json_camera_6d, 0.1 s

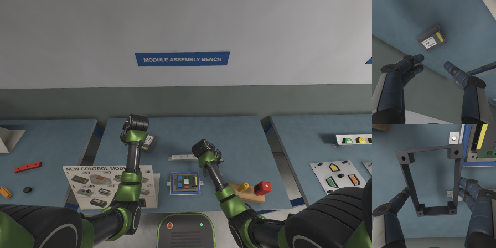R 143 237 914, -1 55 83, -100 7 -6, 89, tips 0 -53 146, 12 52 147, -12 52 147. L -272 81 848, -4 21 98, -84 52 -15, 39, tips 0 28 145, 12 -28 146, -12 -28 146. Base. Camera 968, 0 -58 -82
{"right": {"position": [0.143, 0.237, 0.914], "rotation": [0.089, 0.831, -0.549, -0.996, 0.069, -0.058], "gripper": 0.089, "thumb": [0.000, -0.053, 0.146], "index": [0.012, 0.052, 0.147], "middle": [-0.012, 0.052, 0.147]}, "left": {"position": [-0.272, 0.081, 0.848], "rotation": [0.535, 0.831, -0.155, -0.844, 0.516, -0.146], "gripper": 0.039, "thumb": [0.000, 0.028, 0.145], "index": [0.012, -0.028, 0.146], "middle": [-0.012, -0.028, 0.146]}, "base": [0.000, 0.000, 0.000]}

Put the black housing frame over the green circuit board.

{"right": {"position": [0.114, 0.250, 0.901], "rotation": [0.441, 0.737, -0.513, -0.898, 0.358, -0.257], "gripper": 0.074, "thumb": [0.000, -0.036, 0.146], "index": [0.012, 0.037, 0.147], "middle": [-0.012, 0.037, 0.147]}, "left": {"position": [-0.271, 0.081, 0.848], "rotation": [0.535, 0.831, -0.154, -0.844, 0.516, -0.146], "gripper": 0.040, "thumb": [0.000, 0.029, 0.145], "index": [0.012, -0.028, 0.146], "middle": [-0.012, -0.028, 0.146]}, "base": [0.000, 0.000, 0.000]}
